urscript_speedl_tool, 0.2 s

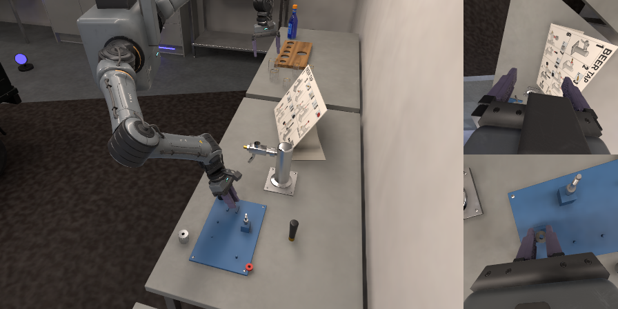R -4 894 789, 40 91 -15, -36 0 -93, 23. L 154 590 1427, 11 99 -11, 99 -11 2, 94. Base. Camera 942, -1 64 76, 100 1 0

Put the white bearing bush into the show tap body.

speedl(in_tool([0.089, -0.101, -0.164, 0.09, -0.02, -0.25]), a=5) # right
rq_move(254) # right
speedl(in_tool([0.000, 0.000, 0.000, 0.00, 0.00, 0.00]), a=5) # left
rq_move(0) # left
set_base([0.000, 0.000, 0.00])
